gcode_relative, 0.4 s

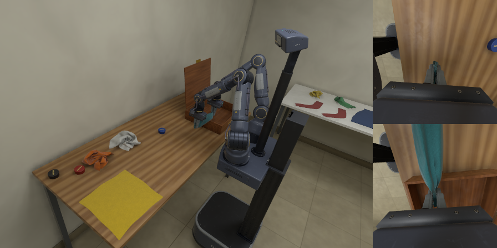R 408 -182 146, -1 0 -100, 100 0 -1, 8. L 409 56 145, 0 1 -100, 100 -1 0, 5. Base. Camera -206 1204 1006, 43 -71 -55, -81 -57 11

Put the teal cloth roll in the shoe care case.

T1 G91 G1 X0.0 Y0.0 Z0.0 A0.0 B0.0 C0.0 S5.5
T2 G91 G1 X0.0 Y0.0 Z0.0 A0.0 B0.0 C0.0 S2.8
M100 (base) -0.1 -8.6 0.0
